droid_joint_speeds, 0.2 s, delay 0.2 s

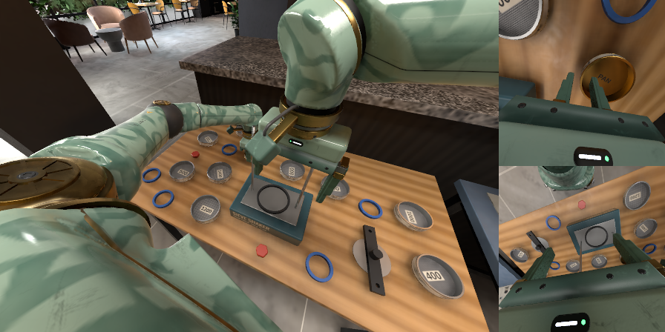R joints 130 -7 -93 93 -92 99 -122, 343 114 333, 0 0 -100, -17 99 0, 110. L joints 79 48 -85 67 107 -87 -30, 572 390 45, 0 -1 -100, 97 26 0, 30. Torso joints 263. Base. Camera 158 51 575, 51 43 -74, 64 -77 0

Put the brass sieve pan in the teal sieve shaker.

[0.00, 0.00, 0.00, 0.00, 0.00, 0.00, 0.00, 0.00, -0.01, -0.01, 0.00, -0.02, 0.00, 0.01, -0.02, 0.73, 0.000, 0.000, 0.000, 0.00]
